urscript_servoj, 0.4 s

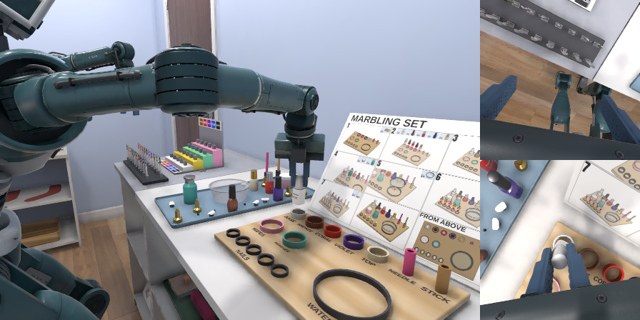R joints 104 66 -111 77 -76 68 -24, 540 -442 112, 24 15 -96, 52 -85 0, 18. L joints 123 53 -101 112 -66 98 -122, 393 223 263, 0 0 -100, 0 -100 0, 110. Torso joints 342. Base. Camera -37 -863 335, 65 72 -23, 74 -67 -1
servoj([1.8065, 1.1504, -1.9306, 1.3423, -1.3247, 1.1837, -0.4110]) # right
rq_move(213) # right
servoj([2.1429, 0.9296, -1.7563, 1.9498, -1.1546, 1.7028, -2.1243]) # left
rq_move(0) # left
set_torso([0.342])
set_base([0.000, 0.000, 0.0000])

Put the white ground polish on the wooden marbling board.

servoj([1.7945, 1.1456, -1.9324, 1.3379, -1.3295, 1.1680, -0.4114]) # right
rq_move(255) # right
